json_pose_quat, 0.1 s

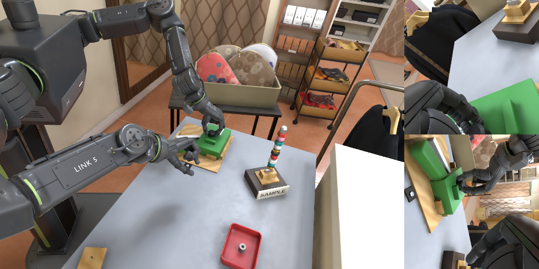R 479 -231 119, 64 -18 -75, 42 90 14, 13, tips 12 21 105, 13 58 106, 6 36 62, -8 34 55, -18 33 50. L 552 -9 56, -2 0 -100, -100 1 2, 18, tips 13 -24 104, 20 -54 106, 5 -55 105, -8 -33 52, -17 -33 47. Base. Camera 439 -676 585, 9 77 -63, 100 -6 8
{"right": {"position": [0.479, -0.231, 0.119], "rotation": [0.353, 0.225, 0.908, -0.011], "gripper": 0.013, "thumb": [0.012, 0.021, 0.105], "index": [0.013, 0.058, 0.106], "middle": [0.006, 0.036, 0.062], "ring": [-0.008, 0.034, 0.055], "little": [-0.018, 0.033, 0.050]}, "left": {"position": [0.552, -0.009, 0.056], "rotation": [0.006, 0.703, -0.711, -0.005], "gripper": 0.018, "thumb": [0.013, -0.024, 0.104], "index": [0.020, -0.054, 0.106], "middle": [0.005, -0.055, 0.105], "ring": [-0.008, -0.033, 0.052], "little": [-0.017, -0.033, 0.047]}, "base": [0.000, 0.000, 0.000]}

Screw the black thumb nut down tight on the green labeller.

{"right": {"position": [0.478, -0.232, 0.119], "index": [0.012, 0.058, 0.106]}, "left": {"position": [0.552, -0.008, 0.057], "rotation": [0.004, 0.465, -0.885, -0.003], "gripper": 0.002, "thumb": [0.014, -0.043, 0.097], "index": [0.019, -0.042, 0.102], "middle": [0.005, -0.046, 0.101], "ring": [-0.008, -0.033, 0.050], "little": [-0.017, -0.033, 0.045]}}
